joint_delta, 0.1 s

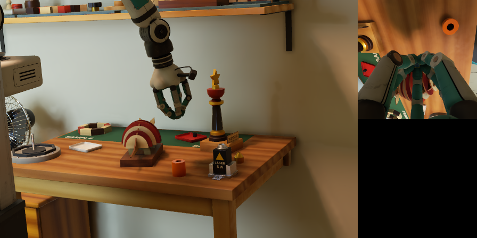R joints 42 38 111 1 18 -147, 466 -365 168, 17 -15 -97, -21 96 -18, 9, tips 0 -12 146, 11 -3 147, 7 10 147, -8 11 146, -12 -4 147. Torso joints 869. Base. Camera -1181 -877 510, 94 29 -20, 28 -96 -6

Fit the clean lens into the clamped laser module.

R551542427490562434491t500507496i487505493m492489493r507491493l513505492 B500500500
